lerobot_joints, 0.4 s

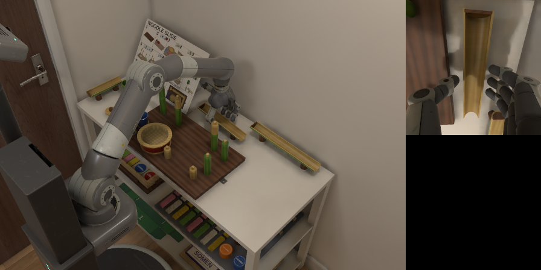R joints -15 49 -15 72 -7 69 -18, 742 78 61, 4 0 -100, 100 -3 4, 62, tips 0 -44 176, 30 41 178, 0 42 178, -30 41 178. Torso joints 640. Base. Camera -287 -853 1371, 49 50 -71, 71 -70 0
{"j1.pos": -15.4, "j2.pos": 48.8, "j3.pos": -14.9, "j4.pos": 71.5, "j5.pos": -6.6, "j6.pos": 69.4, "j7.pos": -18.0, "grip.pos": 41, "thumb_x.pos": 0.0, "thumb_y.pos": -43.8, "thumb_z.pos": 175.7, "index_x.pos": 30.3, "index_y.pos": 41.1, "index_z.pos": 177.8, "middle_x.pos": 0.0, "middle_y.pos": 41.7, "middle_z.pos": 177.9, "ring_x.pos": -30.3, "ring_y.pos": 41.4, "ring_z.pos": 177.7, "t1.pos": 640.4, "forward.pos": 0.0, "left.pos": 0.0, "turn_left.pos": 0.0}

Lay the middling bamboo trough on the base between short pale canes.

{"j1.pos": -15.4, "j2.pos": 48.7, "j3.pos": -14.9, "j4.pos": 71.6, "j5.pos": -6.6, "j6.pos": 69.2, "j7.pos": -18.0, "grip.pos": 27, "thumb_x.pos": 0.0, "thumb_y.pos": -31.8, "thumb_z.pos": 175.7, "index_x.pos": 30.3, "index_y.pos": 29.1, "index_z.pos": 177.8, "middle_x.pos": 0.0, "middle_y.pos": 29.7, "middle_z.pos": 177.9, "ring_x.pos": -30.3, "ring_y.pos": 30.4, "ring_z.pos": 177.7, "t1.pos": 640.4, "forward.pos": 0.1, "left.pos": 0.0, "turn_left.pos": 0.0}
